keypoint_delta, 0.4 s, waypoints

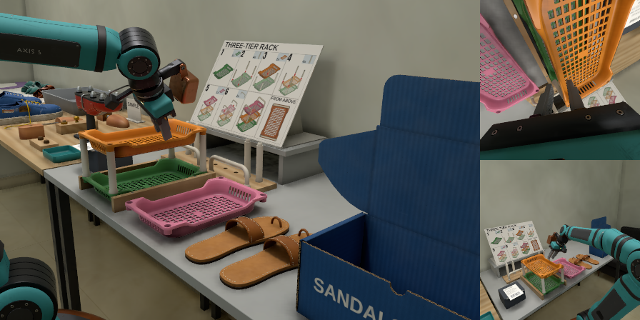R -182 244 1039, 11 83 54, -61 -37 70, 26. Base. Camera 1195, 0 29 96, 100 -1 0

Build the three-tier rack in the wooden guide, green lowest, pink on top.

R506468612532494486528507488 B500500500
